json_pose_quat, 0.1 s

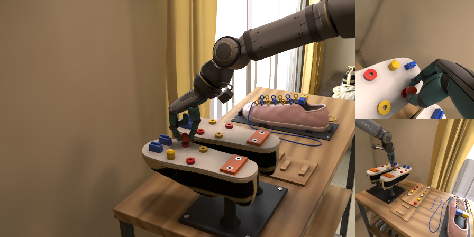R 589 155 185, 0 0 -100, 92 40 0, 5, tips 6 26 104, 14 51 105, 5 38 53. Base. Camera 142 851 612, 50 -76 -42, -85 -53 -6
{"arm": {"position": [0.589, 0.155, 0.185], "rotation": [0.001, 0.547, 0.837, 0.001], "gripper": 0.005, "thumb": [0.006, 0.026, 0.104], "index": [0.014, 0.051, 0.105], "middle": [0.005, 0.038, 0.053]}, "base": [0.000, 0.000, 0.000]}

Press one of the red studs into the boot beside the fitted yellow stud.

{"arm": {"position": [0.589, 0.155, 0.179], "rotation": [0.001, 0.548, 0.836, 0.001], "gripper": 0.000, "thumb": [0.009, 0.036, 0.101], "index": [0.015, 0.042, 0.102], "middle": [0.005, 0.037, 0.053]}}
